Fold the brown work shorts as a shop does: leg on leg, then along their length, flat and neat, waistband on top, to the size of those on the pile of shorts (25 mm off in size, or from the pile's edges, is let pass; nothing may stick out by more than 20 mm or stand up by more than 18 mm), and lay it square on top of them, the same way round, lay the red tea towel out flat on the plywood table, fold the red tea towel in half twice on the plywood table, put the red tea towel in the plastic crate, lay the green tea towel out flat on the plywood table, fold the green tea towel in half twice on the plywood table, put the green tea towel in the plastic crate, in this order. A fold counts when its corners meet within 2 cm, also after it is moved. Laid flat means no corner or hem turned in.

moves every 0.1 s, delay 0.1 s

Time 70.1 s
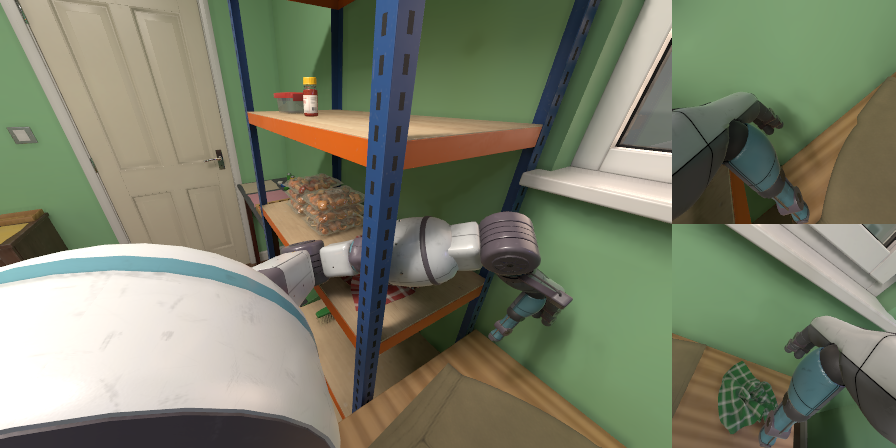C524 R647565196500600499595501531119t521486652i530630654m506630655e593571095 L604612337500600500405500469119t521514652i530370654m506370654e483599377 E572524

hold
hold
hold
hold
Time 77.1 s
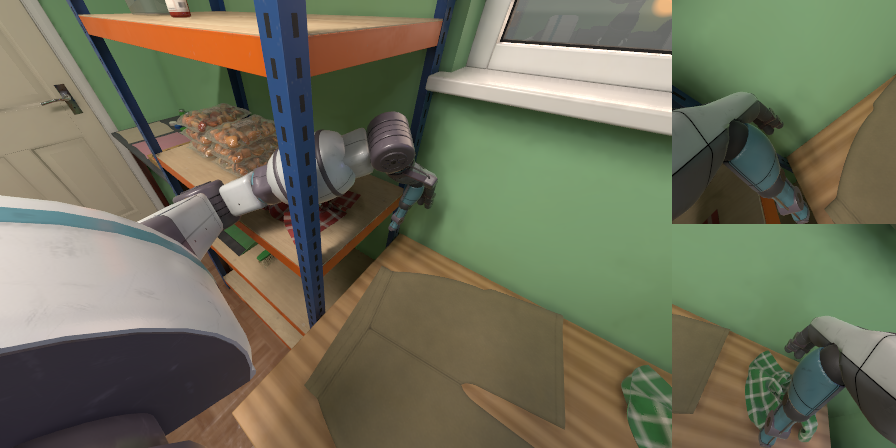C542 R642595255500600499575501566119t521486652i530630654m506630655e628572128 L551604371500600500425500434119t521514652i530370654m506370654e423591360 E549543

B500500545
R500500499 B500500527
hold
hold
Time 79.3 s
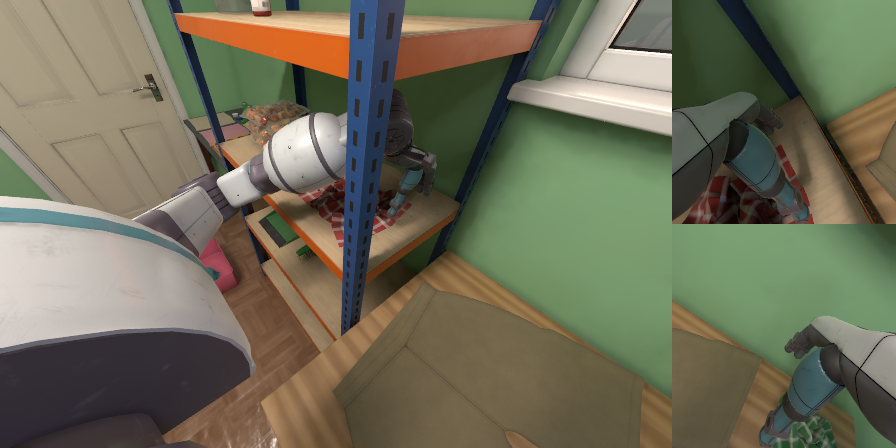C542 R642595256500600499575501566119t521486652i530630654m506630655e628572128 L549595374500600500425499434119t521514652i530370654m506370654e423587362 E549543

B496501569
B496500564
B496500552
L501499499 B497500536
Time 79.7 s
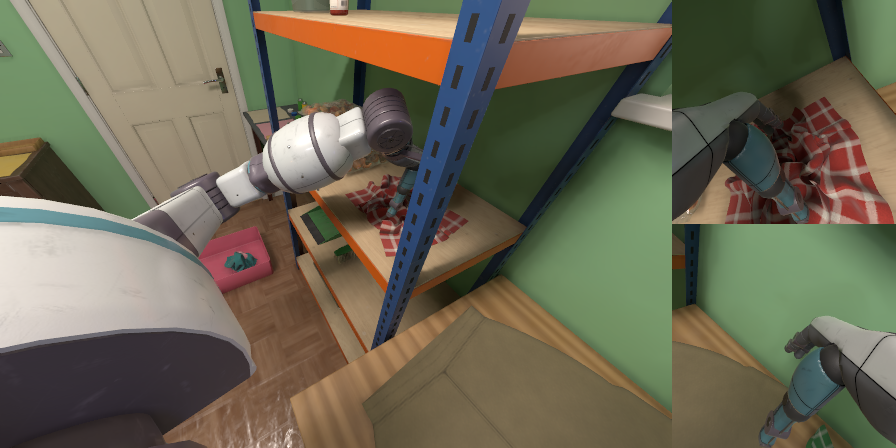C542 R642594255500600499575501566119t521486652i530630654m506630655e629572127 L549595374500600499425500434119t521514652i530370654m506370654e424587361 E549543

B499501517
hold
hold
hold
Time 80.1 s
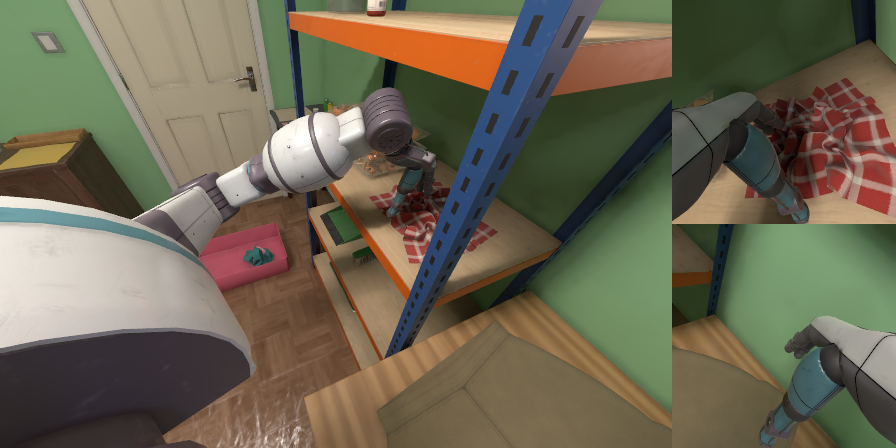C542 R642594255500600499575501566119t521486652i530630654m506630655e629573128 L549595374500600499425500434119t521514652i530370654m506370654e424587362 E549543

hold
hold
hold
hold
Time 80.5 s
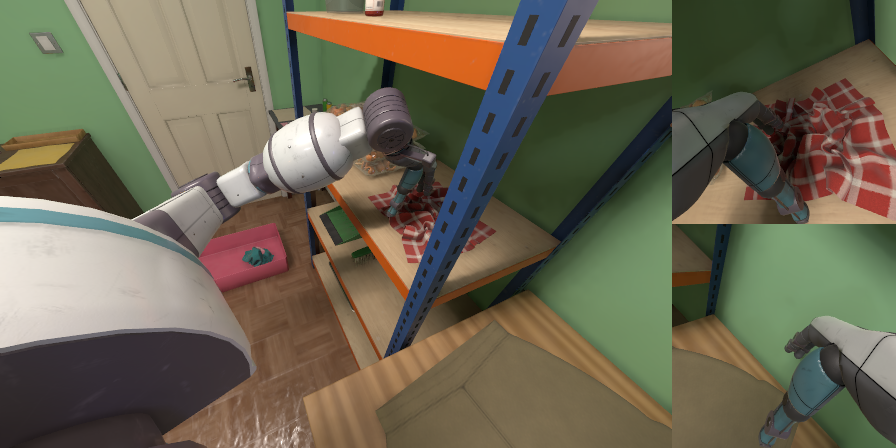C542 R642594255500600499575501566119t521486652i530630654m506630655e628572128 L549595374500600500425500434119t521514652i530370654m506370654e424587362 E549543

hold
hold
B495502500
B484505500
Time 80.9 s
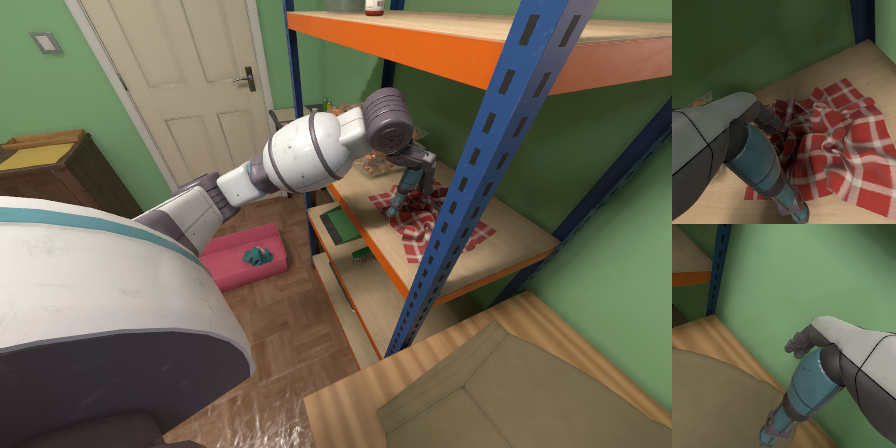C542 R642594255500600499575501566119t521486652i530630654m506630655e628572128 L549595374500600499425500434119t521514652i530370654m506370654e424587362 E549543

B471509500
B459513500
B449517500
B441519499
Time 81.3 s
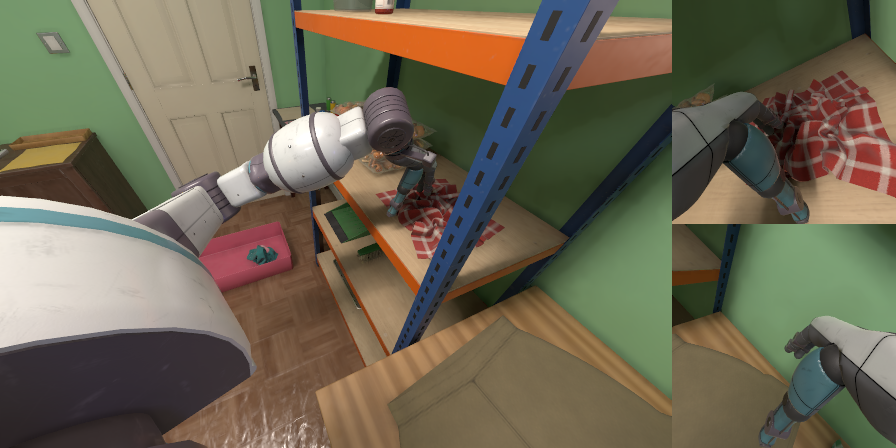C542 R642595255499600499575501566119t521486652i530630654m506630655e627572127 L549596374499600499425499434119t521514652i530370654m506370654e423587361 E549543

B437520499
B435521500
B436521500
B440519500
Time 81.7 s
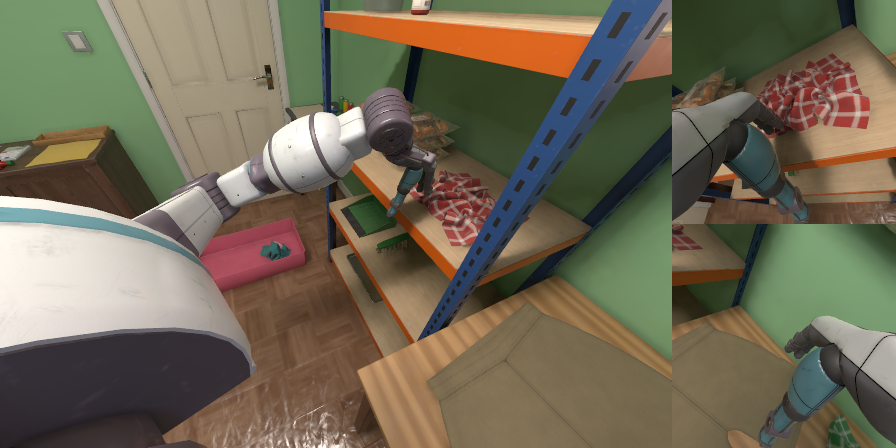C542 R642594255500600499575501566119t521486652i530630654m506630655e628572128 L549595374500600499425499434119t521514652i530370654m506370654e424587362 E549543

B446517499
B454515500
B465512500
B477507500
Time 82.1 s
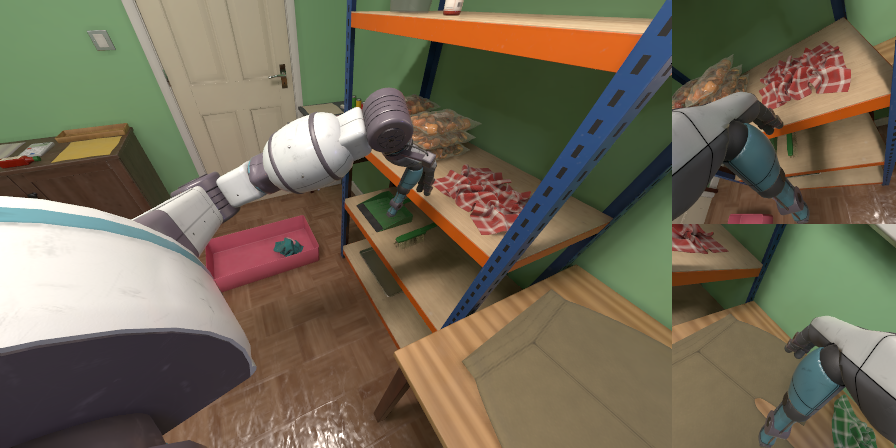C542 R643594256500600499575500566119t521486652i530630654m506630655e629573128 L549595374500600500425500434119t521514652i530370654m506370654e424587362 E549543

B489503500
hold
hold
hold
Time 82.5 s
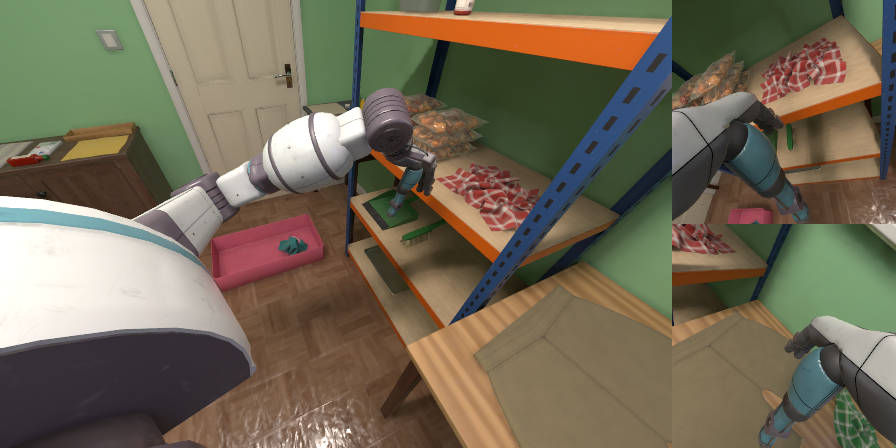C542 R643594256500600499575500566119t521486652i530630654m506630655e629573128 L549595374500600500425500434119t521514652i530370654m506370654e424587362 E549543

hold
hold
hold
hold
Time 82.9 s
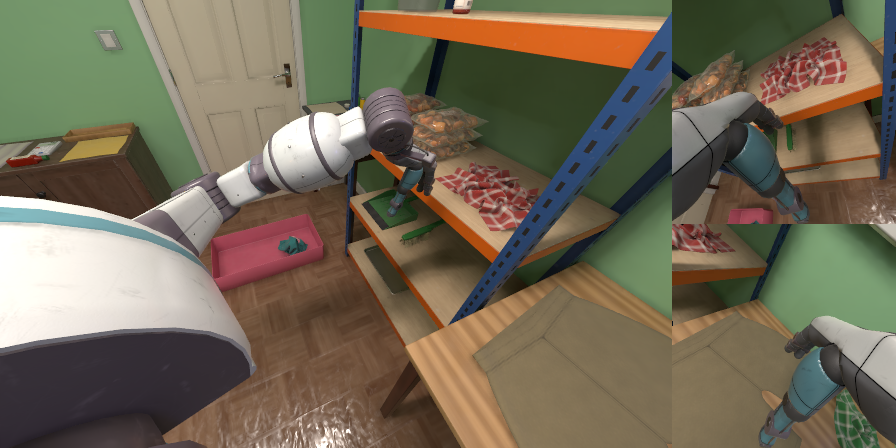C542 R642594255500600499575501566119t521486652i530630654m506630655e629572128 L549595374500600499425500434119t521514652i530370654m506370654e424587362 E549543

hold
E495500
E481499
E457498
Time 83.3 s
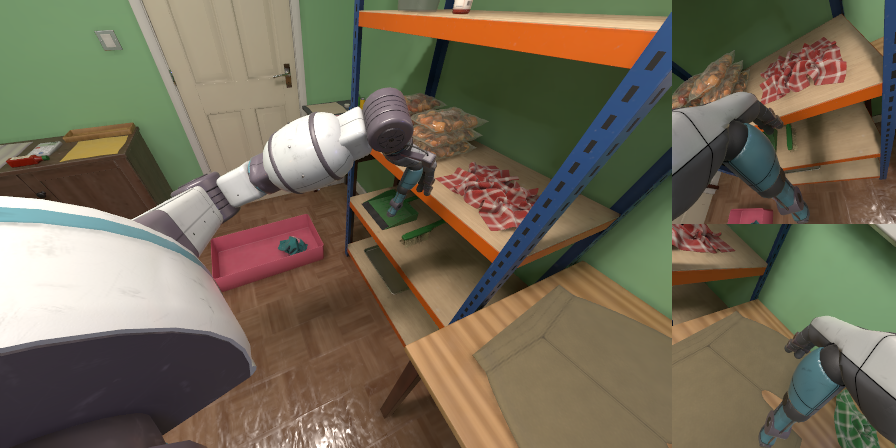C542 R642594256500600499575501566119t521486652i530630654m506630655e628572128 L549595374500600499425500434119t521514652i530370654m506370654e423587362 E549543

E428497
E398495
E372494
E350492
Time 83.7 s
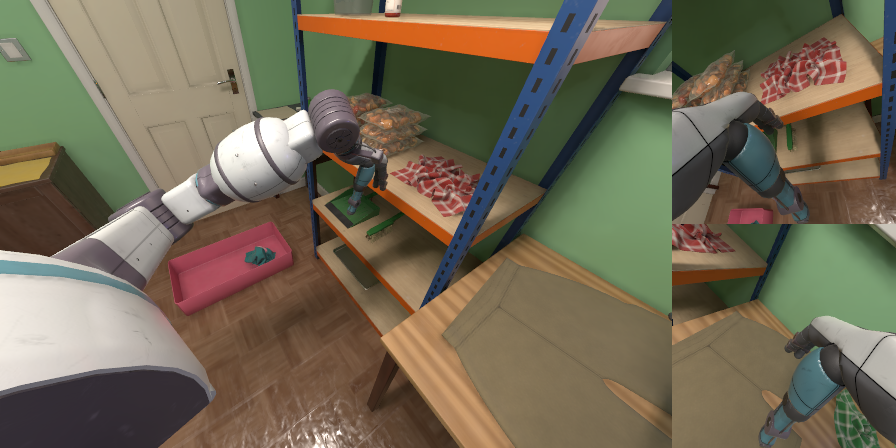C542 R632595288500600499557501582119t521486652i530630654m506630655e648573160 L513595381500600499442500418119t521514652i530370654m506370654e394587340 E535542

E333492
E323491
E319491
E322491
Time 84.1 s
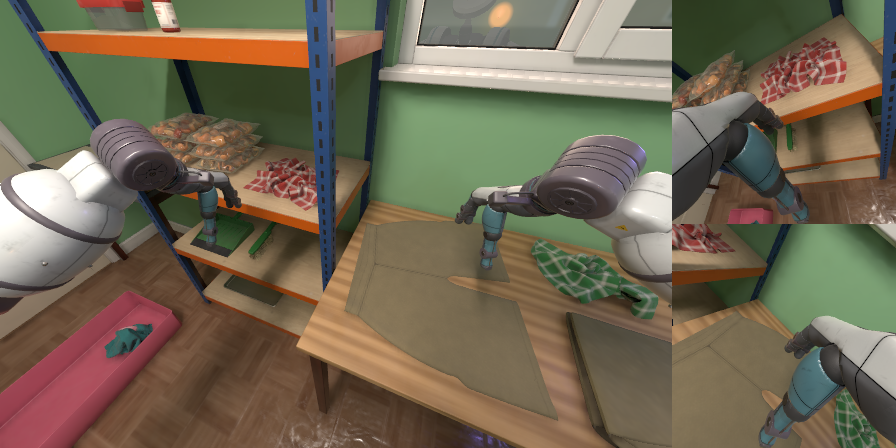C540 R569595354501600499496501600119t521486652i530630654m506630655e659573262 L418596357500600500504500400119t521514652i530370654m506370654e348588252 E498540

E332491
E348492
E369493
E395495
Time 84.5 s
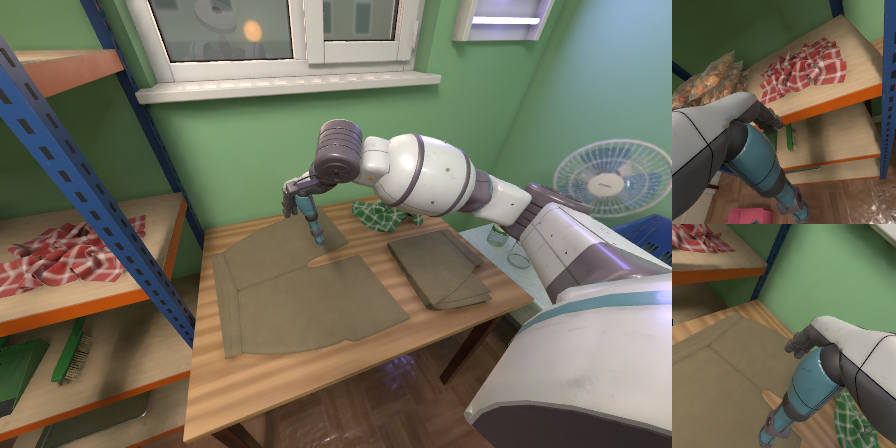C538 R469596367501600500432501573119t521486652i530630654m506630655e597574356 L353597270501600500568500427119t521514652i530370654m506370654e369589145 E457538

E425497
E456498
hold
hold
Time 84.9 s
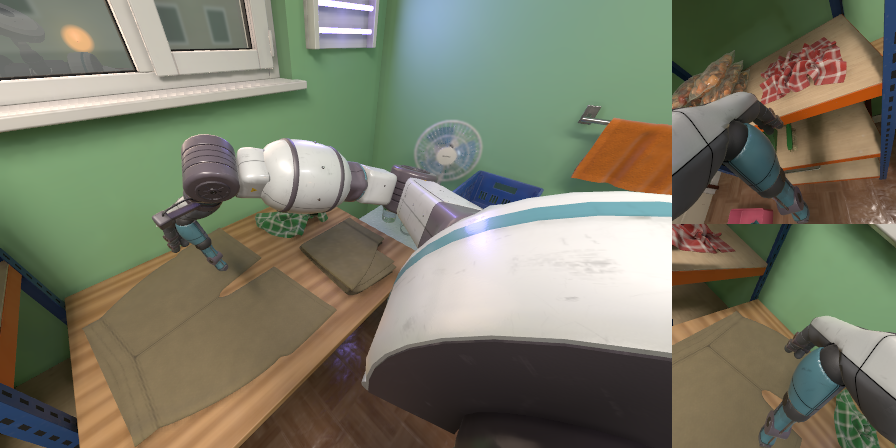C537 R420597345501600500410501543119t521486652i530630654m506630655e543575382 L348598213501600500590500457119t521514652i530370654m506370654e408589102 E436537

hold
hold
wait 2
E503501
E518504
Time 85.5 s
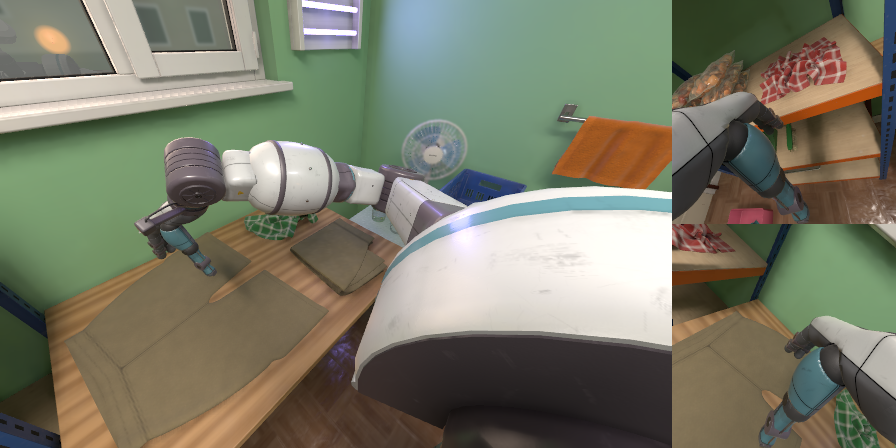C536 R417597343501600500409501540119t521486652i530630654m506630655e539575383 L348598209501600500591500459119t521514652i530370654m506370654e411589100 E434537

E545510
E580517
E613525
E637530
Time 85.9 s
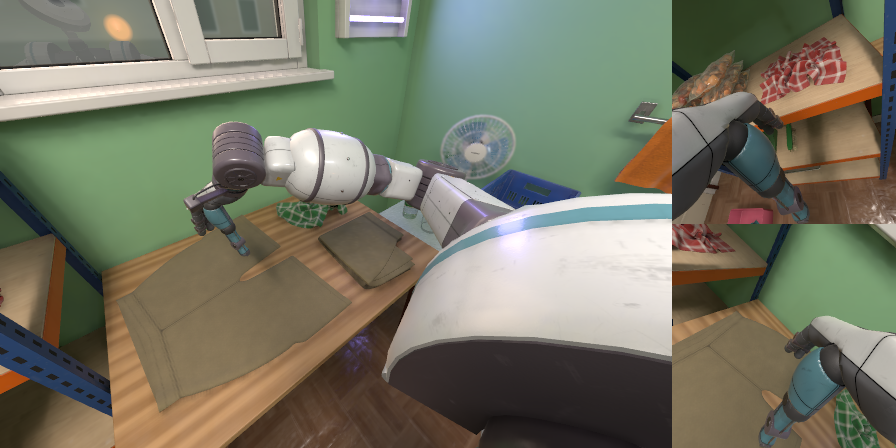C539 R441596357501600500418501557119t521486652i530630654m506630655e568574374 L347597239501600500582500442119t521514652i530370654m506370654e389588120 E445540

E651533
E651533
E639530
E615525
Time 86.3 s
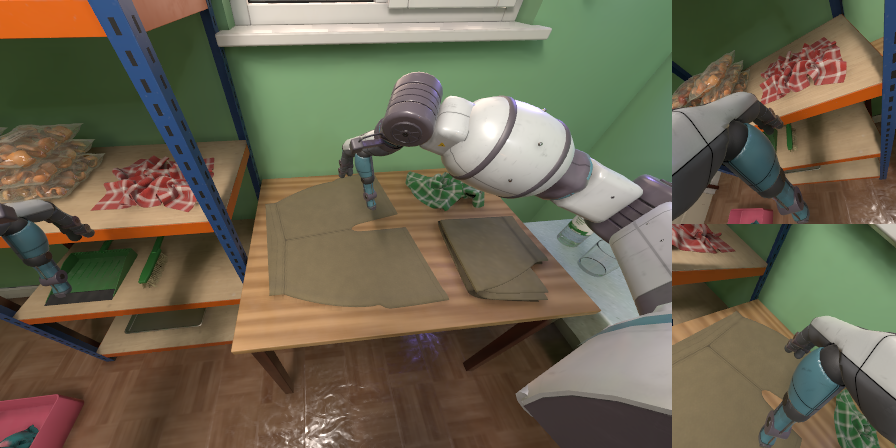C546 R525593370501600500465501594119t521486652i530630654m506630655e640571311 L381594325500600500535500406119t521514652i530370654m506370654e348585204 E480547

E581518
hold
hold
hold
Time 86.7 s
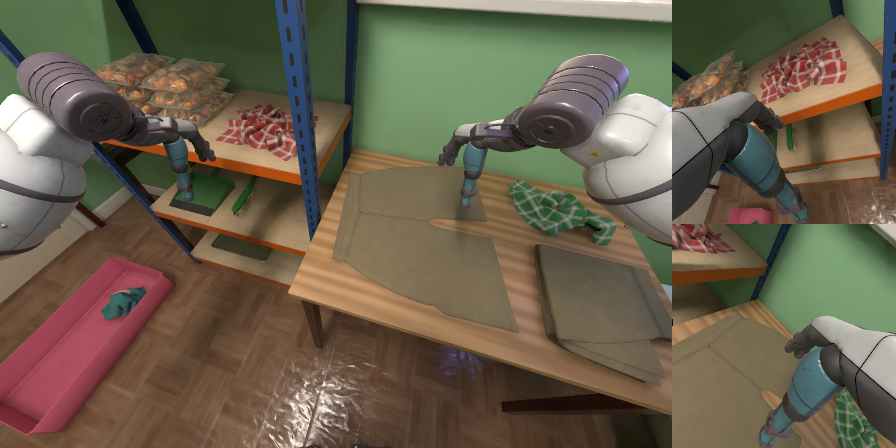C551 R571591355501600499498501600119t521486652i530630654m506630655e660569261 L421592361500600500501500400119t521514652i530370654m506370654e349584258 E499551

hold
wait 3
B500499500
B498495499
B495490497
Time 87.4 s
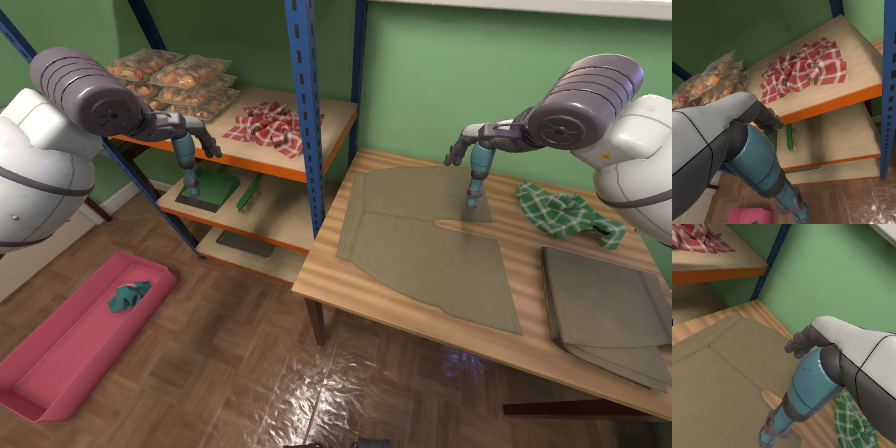C551 R573591354501600499500501600119t521486652i530630654m506630655e660569259 L422592362500600500500500400119t521514652i530370654m506370654e349584260 E500552

B491484495
B489479493
B486474492
B484469491
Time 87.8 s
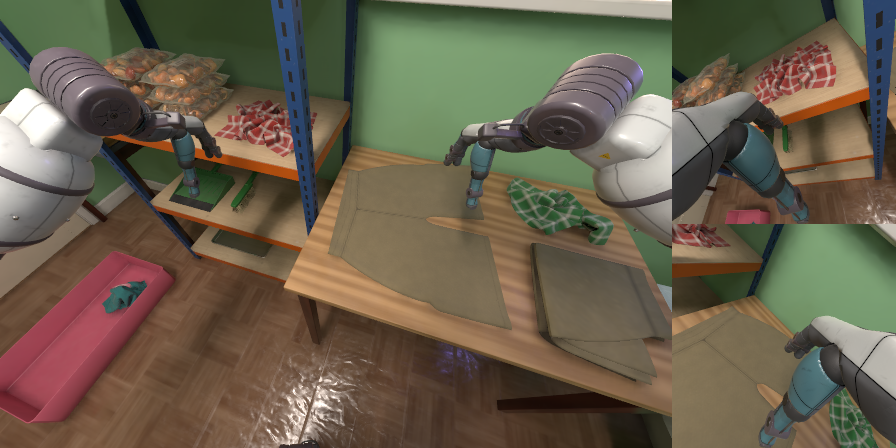C551 R573591354501600499500501600119t521486652i530630654m506630655e660569259 L423592362501600499500499400119t521514652i530370654m506370654e349584260 E500552

B482466490
B481464489
B480462488
B480461488
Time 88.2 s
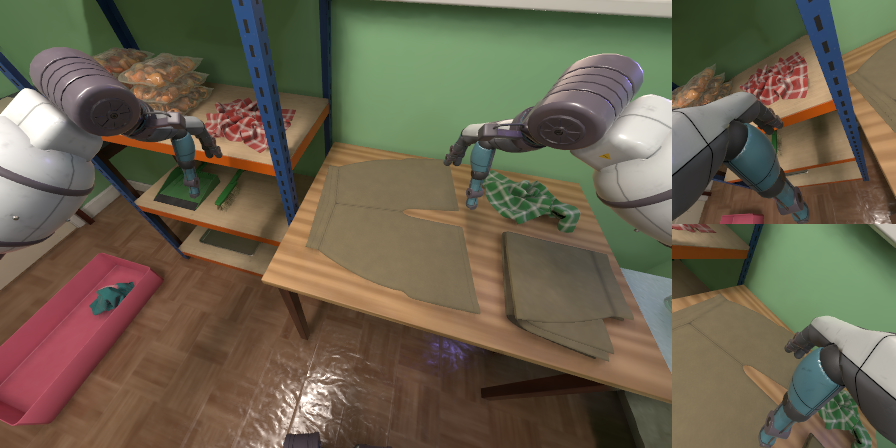C551 R573591354501600499500501600119t521486652i530630654m506630655e660569259 L422592362500600499500499400119t521514652i530370654m506370654e349584260 E500552

B480462488
B481463489
B482465489
B483468490
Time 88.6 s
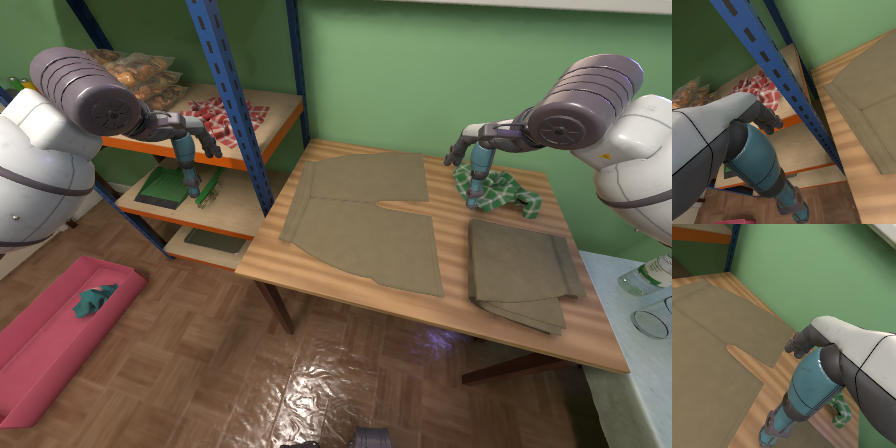C551 R573591354500600499500501600119t521486652i530630654m506630655e660569259 L422592362500600500500500400119t521514652i530370654m506370654e349584260 E500552

B485472491
B487476493
B490481494
B493486496
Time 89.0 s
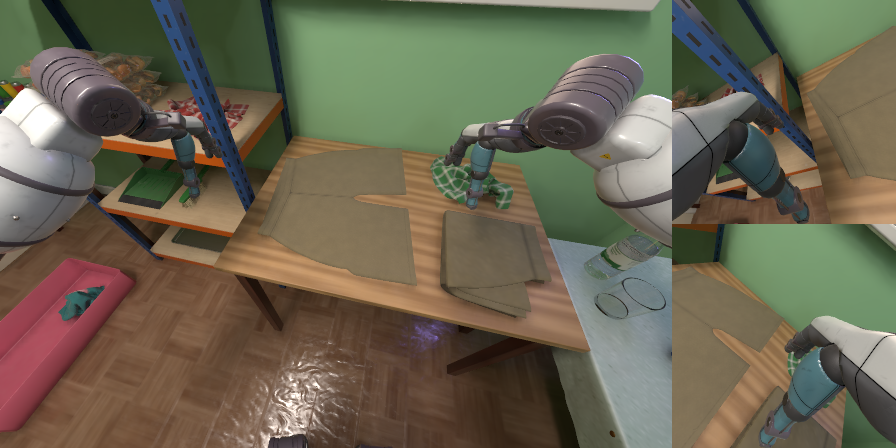C551 R573591354500600500500500600119t521486652i530630654m506630655e660569259 L422592362500600500500500400119t521514652i530370654m506370654e348584260 E500552

B496492498
B500496499
B507493500
B515485500
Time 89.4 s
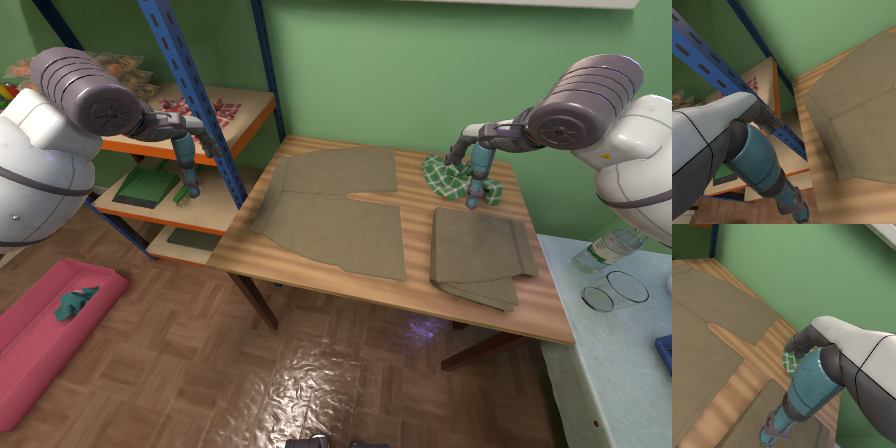C551 R573591354500600500500500600119t521486652i530630654m506630655e660569259 L422592362500600500500500400119t521514652i530370654m506370654e349584260 E500552

B522477500
B527470499
B529467499
B529467500
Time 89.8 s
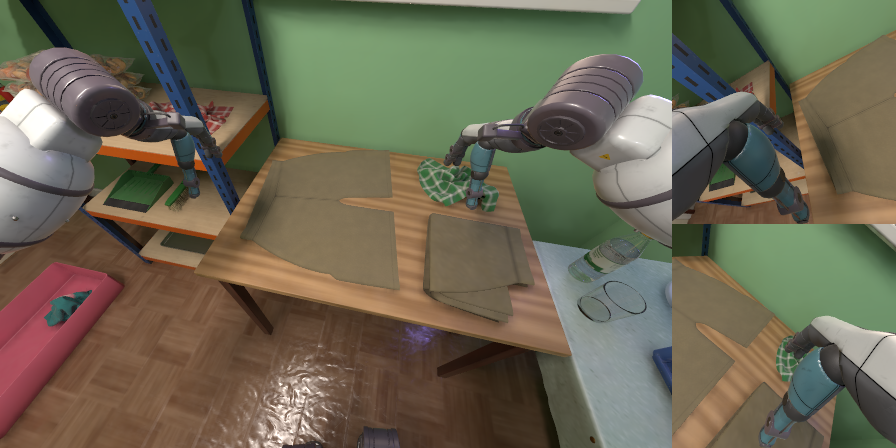C551 R573591354501600500500500600119t521486652i530630654m506630655e660569259 L423592362501600500500500400119t521514652i530370654m506370654e349584260 E500552

B526471500
B522477500
B514485500
B506493500
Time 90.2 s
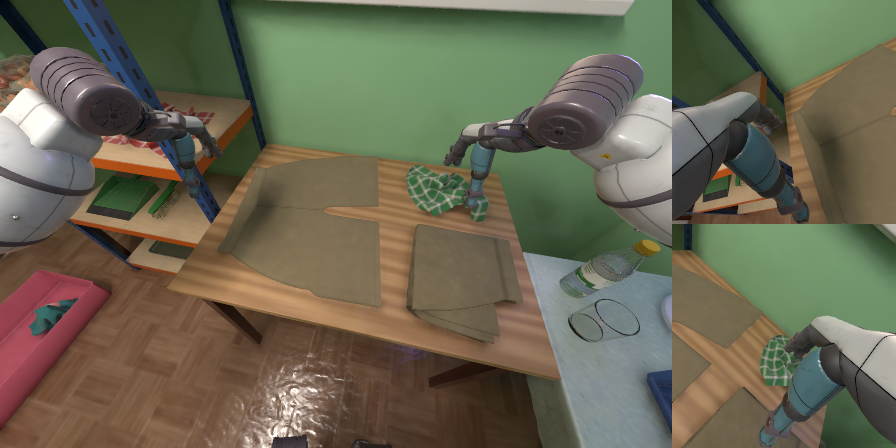C551 R573591354500600499500501600119t521486652i530630654m506630655e660569259 L422592362500600499500499400119t521514652i530370654m506370654e348584259 E500552

hold
hold
hold
hold
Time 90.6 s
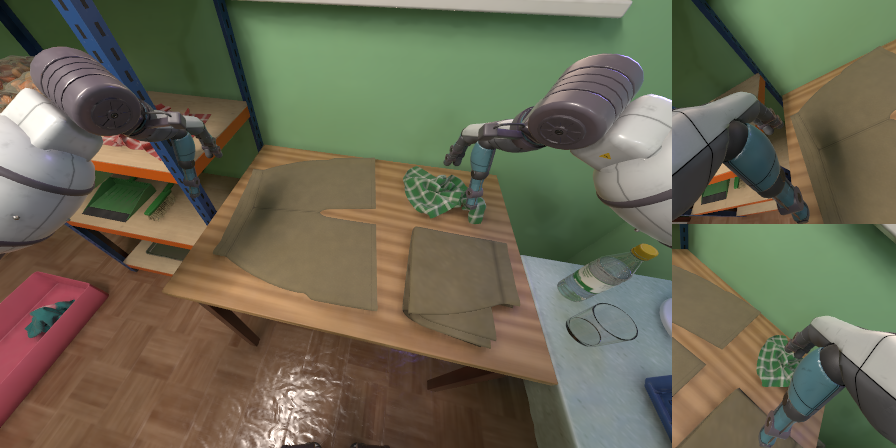C551 R573591354500600499499501600119t521486652i530630654m506630655e660569260 L422592362500600500500500400119t521514652i530370654m506370654e349584260 E500552

hold
hold
hold
hold
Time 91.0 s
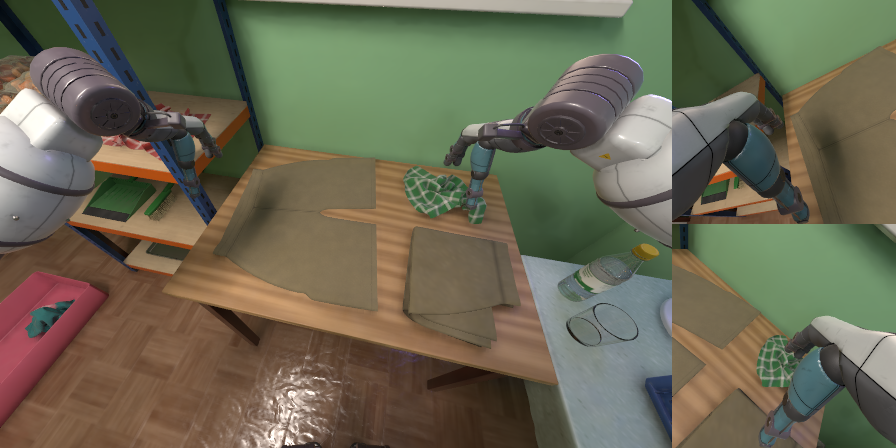C551 R573591354501600499500501600119t521486652i530630654m506630655e660569259 L422592362500600499500499400119t521514652i530370654m506370654e349584259 E500552

hold
hold
hold
R498501500500500501500
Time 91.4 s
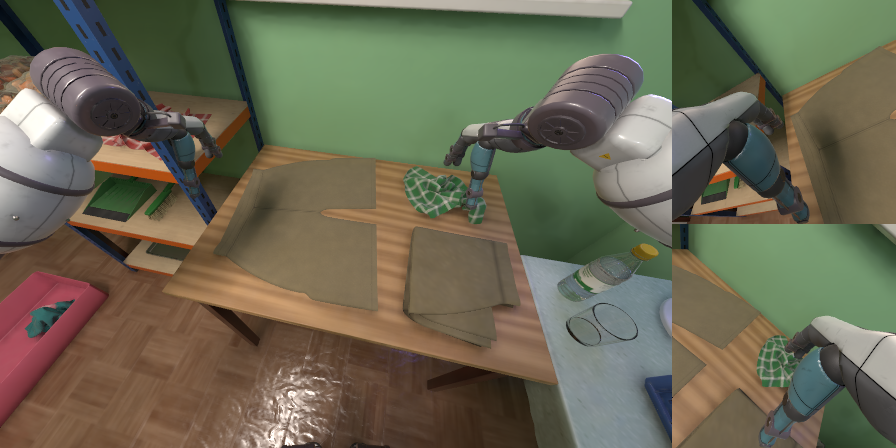C551 R573591354501600499500501600119t521486652i530630654m506630655e660569259 L422592362500600500500500400119t521514652i530370654m506370654e349584260 E500552

R494501500500500504500
R489502500499501506500e500501500
R485503500498501509500e499500501
R481504500498502512500e499501501
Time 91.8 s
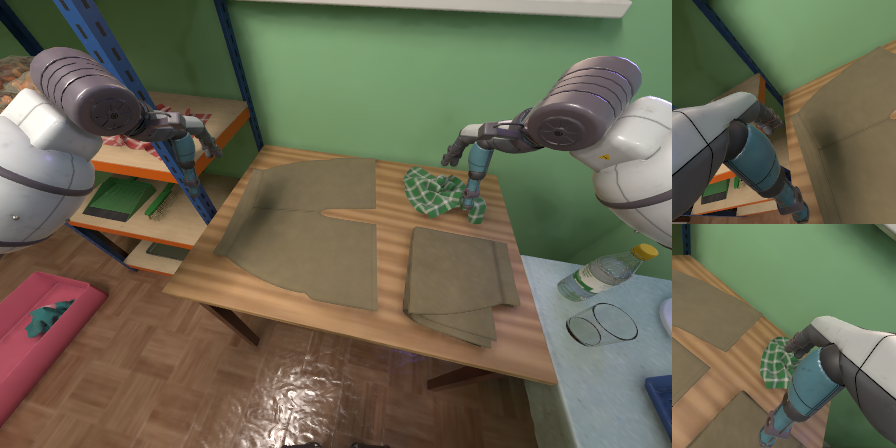C551 R571592354496600499500501600119t521486652i530630654m506630655e660570259 L422592362500600500500500400119t521514652i530370654m506370654e349584260 E500552

R477505500498503514500e500503500
R473504500497503517500e499503500
R470502500495504520500e499502500
R467501499494505523500e499503500
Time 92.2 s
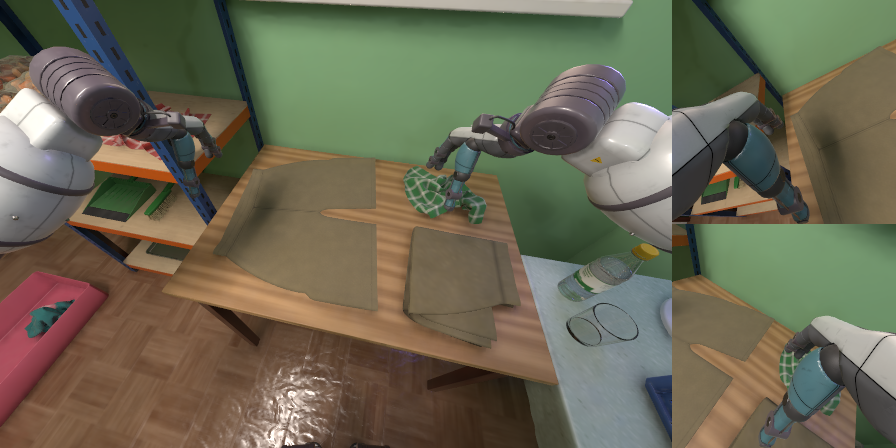C551 R561593354477597496503505600119t521486652i530630654m506630655e659570260 L422592362500600500500500400119t521514652i530370654m506370654e349584260 E500552

R464500498492506525500e499504500
R462496498491507528500e499505499
R462492498489509530500e499504499
R462491497487510532500e498506499
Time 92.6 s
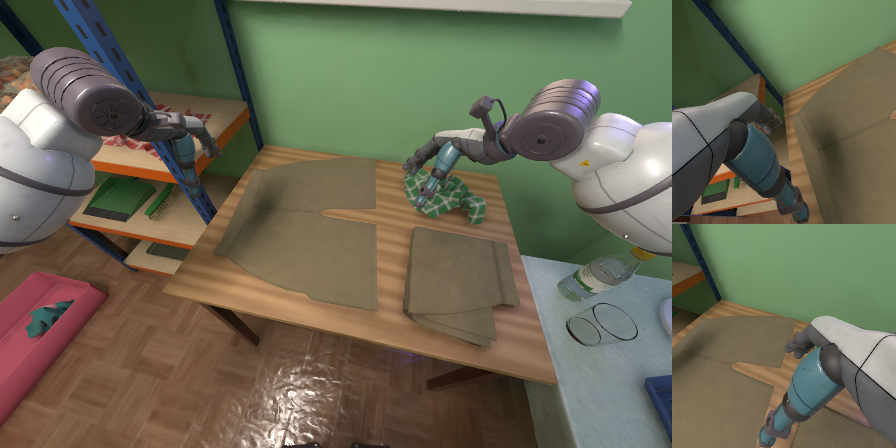C551 R545592353446583489507517598119t521486652i530630654m506630655e659572260 L422592362500600500500500400119t521514652i530370654m506370654e349584260 E500552

R462486498484511534500e498506499
R463482498481512536500e498507499
R466479499479512537500e498507499
R471477501476513539500e498508498
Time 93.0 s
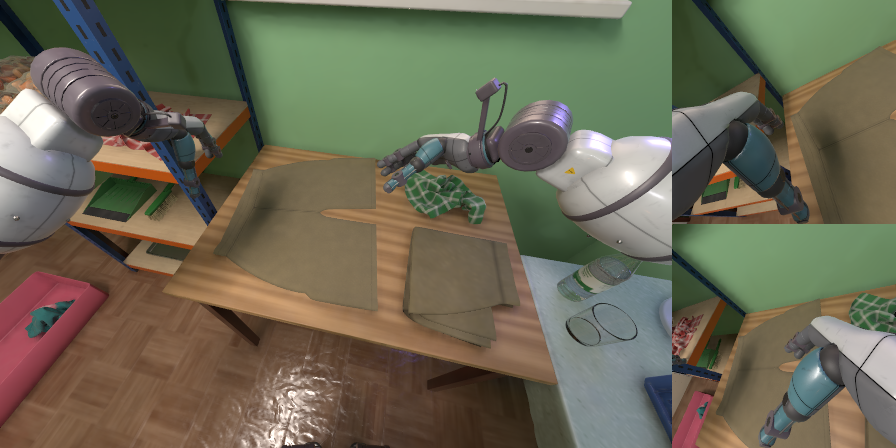C551 R528585352413548486508542590119t521486652i530630654m506630655e657575261 L422592362500600500500500400119t521514652i530370654m506370654e349584260 E500552

R477474506473514540500e498508498
R483475510470514541500e498509498
R490476514468515541500e497510498
R497479518466515542500e497510498
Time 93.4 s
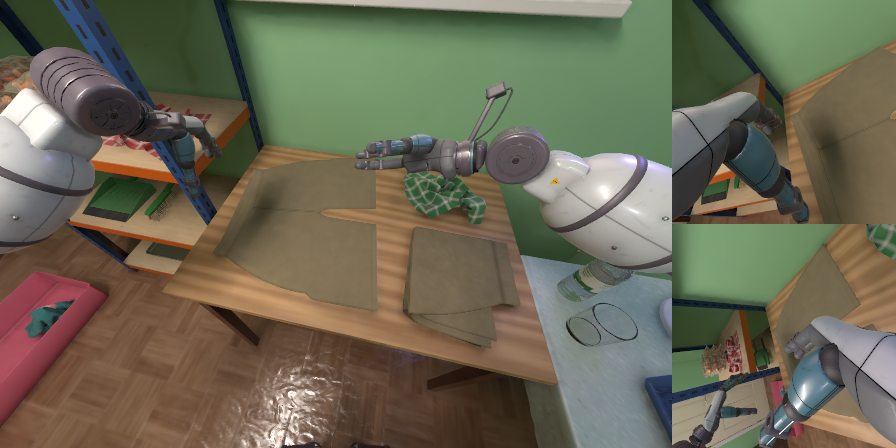C551 R517573354400492497492573568119t521486652i530630654m506630655e656578261 L422592362500600500500500400119t521514652i530370654m506370654e349584260 E500552

R504483522465515542500e497510498
R511489526463514543500e496510498
R518496529462514544500
R523505532461515544500
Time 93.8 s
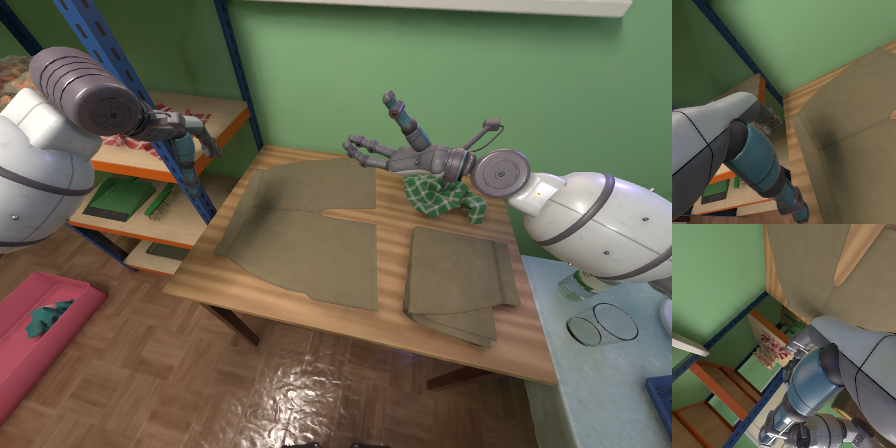C551 R519563365423445533455583533119t521486652i530630654m506630655e655582260 L422592362500600500500500400119t521514652i530370654m506370654e349584260 E500552

R526506533462514546500
R527495532464513548500e492511506
R524489530467512549500e491509510
R523486527470512547500e490505514
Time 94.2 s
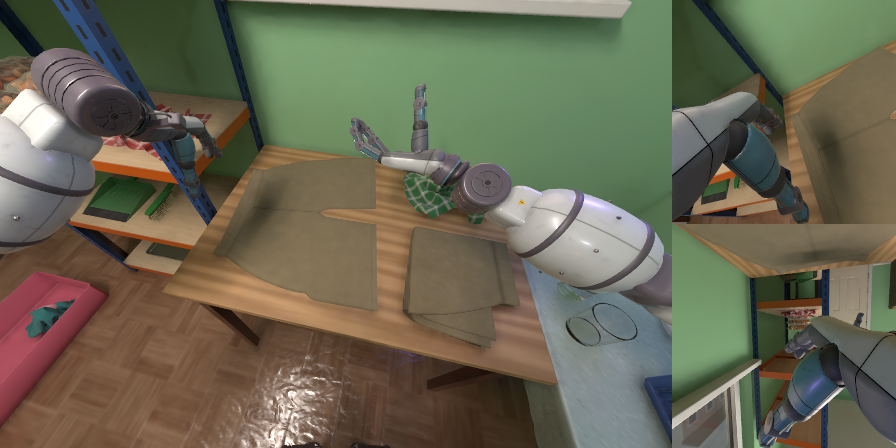C551 R531564380474442577413550508119t521486652i530630654m506630654e652587260 L422592362500600500500500400119t521514652i530370654m506370654e349584260 E500552

R520496524470511546500e487510513
R519505521470511545500e487511513
R516512517471511543500e487510514
R512520512471510541500e487510513
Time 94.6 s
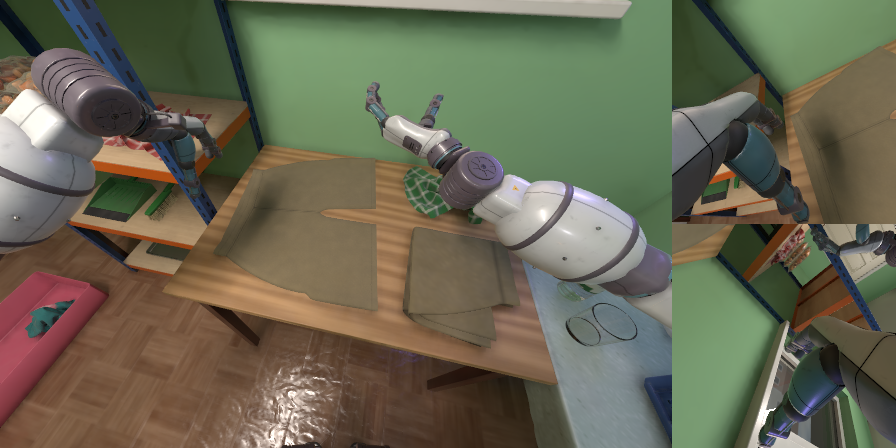C551 R541563391516478596401491515119t521486652i530630654m506630654e648590266 L422592362500600500500500400119t521514652i530370654m506370654e349584260 E500552

R507524507471510539500e487510512
R503526503471511537500e486508513
R501529501472512534500e486506515
R503530502473514531500e487502517
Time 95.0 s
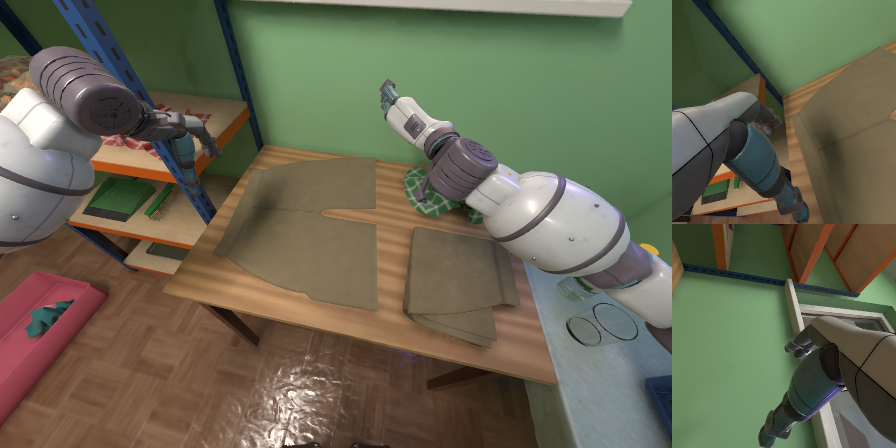C551 R546574395529531591423452541119t521486652i530630654m506630654e642594271 L422592362500600500500500400119t521514652i530370654m506370654e349584260 E500552

R504528503474515528500e488499519
R504525502475515524500e488496519
R501524498476515521500e488496519
R499520495477515519500e489495518
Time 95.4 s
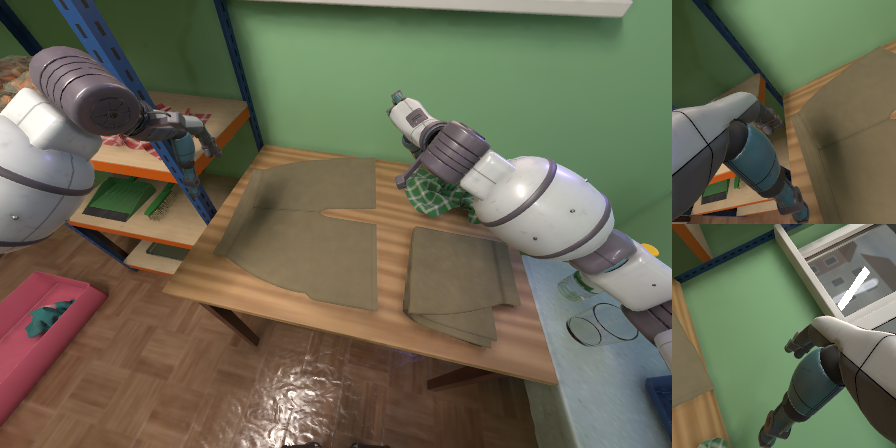C551 R547588394524572566456448573119t521486652i530630654m506630654e638594277 L422592362500600500500500400119t521514652i530370654m506370654e349584260 E500552

R497518492478514517500e489495518
R497515490480513514500e490494516
R496513488481512512500e491494515
R496510488483511510500e492495513
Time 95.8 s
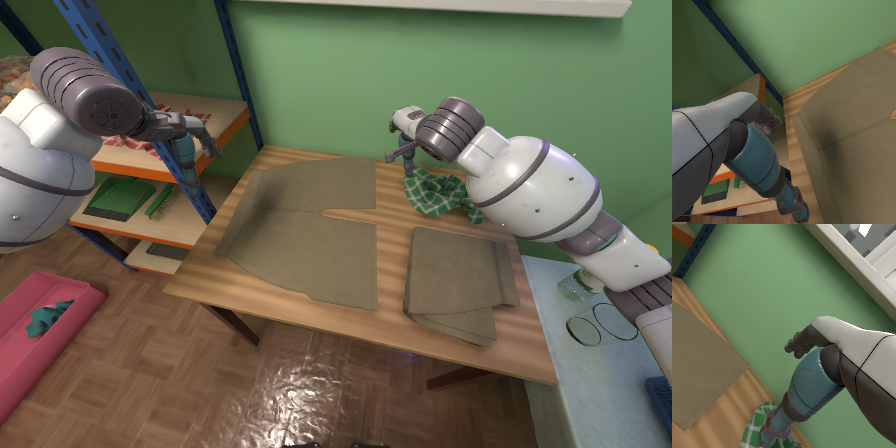C551 R546597390514592536483466593119t521486652i530630654m506630654e633592284 L422592362500600500500500400119t521514652i530370654m506370654e349584260 E500552

R495508487485510508500e492495512
R496506488487509507500e493496510
R496504489488507506500e494496509
R497503491490506504500e495497508
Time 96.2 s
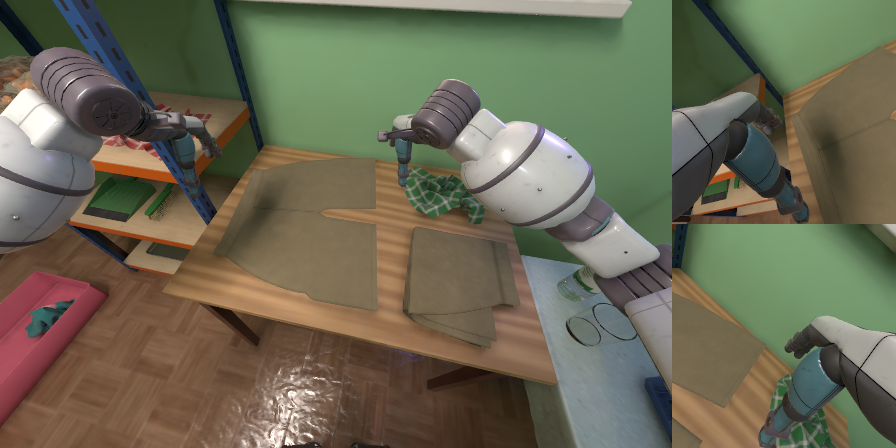C551 R544601384505599514500486599119t521486652i530630654m506630654e630590289 L422592362500600500500500400119t521514652i530370654m506370654e349584260 E500552

R497501492492505503500e496496507
R498501494494504502500
R499500496496502501500
R500500498498501500500
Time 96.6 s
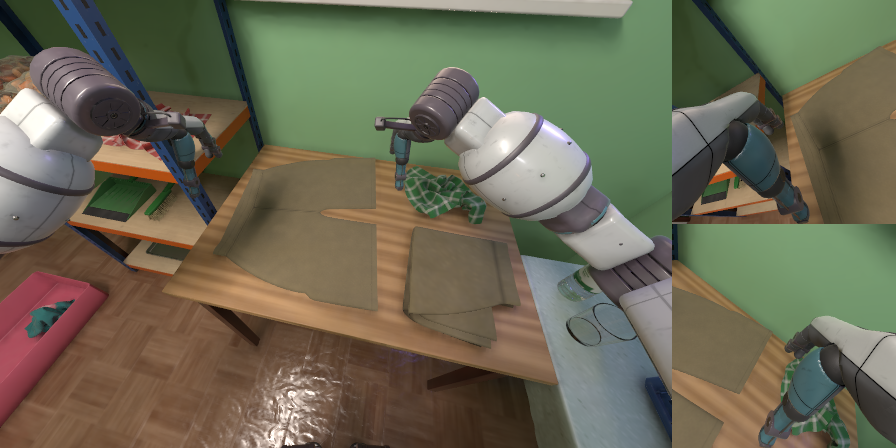C551 R542602380500600502508498600119t521486652i530630654m506630654e629589291 L422592362500600500500500400119t521514652i530370654m506370654e349584260 E500552

hold
hold
R499503507t500501500i500499500m500499500 L502502506500499500500t500499500i500501500m500501500
R498505514t500504501i500496501m500495500 L505505512500498500500t500496501i500504501m500505500
